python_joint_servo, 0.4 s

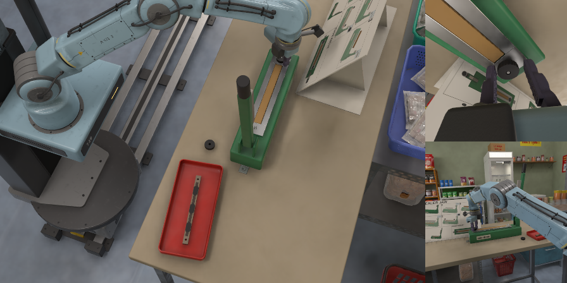R joints -35 57 -25 49 -6 92 113, 673 298 87, 1 0 -100, -83 56 0, 37. Torso joints 457. Base. Camera 823 -599 1329, -18 42 -89, 94 34 -3
arm.servo_j([-0.612, 1.003, -0.435, 0.855, -0.099, 1.597, 1.973])
arm.gripper.move(0.037)
torso.move(0.457)
base.move(0.000, 0.000, 0.000)

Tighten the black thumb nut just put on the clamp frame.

arm.servo_j([-0.558, 1.024, -0.286, 0.772, -0.239, 1.635, 1.359])
